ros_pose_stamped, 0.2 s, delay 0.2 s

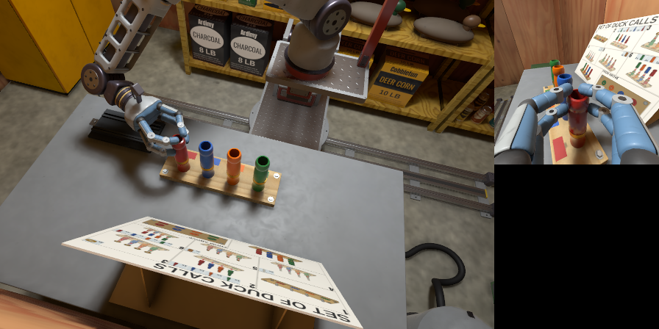R 807 -261 993, 38 91 -17, 93 -38 2, 7, tips 19 -12 144, 18 10 143, -18 24 146, -18 -21 146. Camera 1188 -26 1583, -52 -8 -85, -26 96 6
pose: {position: {x: 0.8070, y: -0.2605, z: 0.9926}, orientation: {x: -0.632, y: -0.433, z: -0.539, w: 0.351}}
gripper: {position: 0.0068}
thumb: {thumb_x: 0.0189, thumb_y: -0.0124, thumb_z: 0.1440}
index: {index_x: 0.0184, index_y: 0.0104, index_z: 0.1430}
middle: {middle_x: -0.0184, middle_y: 0.0237, middle_z: 0.1463}
ring: {ring_x: -0.0184, ring_y: -0.0205, ring_z: 0.1458}

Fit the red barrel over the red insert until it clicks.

pose: {position: {x: 0.8070, y: -0.2607, z: 0.9956}, orientation: {x: -0.634, y: -0.433, z: -0.536, w: 0.352}}
gripper: {position: 0.0347}
thumb: {thumb_x: 0.0185, thumb_y: -0.0271, thumb_z: 0.1462}
index: {index_x: 0.0184, index_y: 0.0270, index_z: 0.1461}
middle: {middle_x: -0.0184, middle_y: 0.0278, middle_z: 0.1464}
ring: {ring_x: -0.0184, ring_y: -0.0277, ring_z: 0.1459}
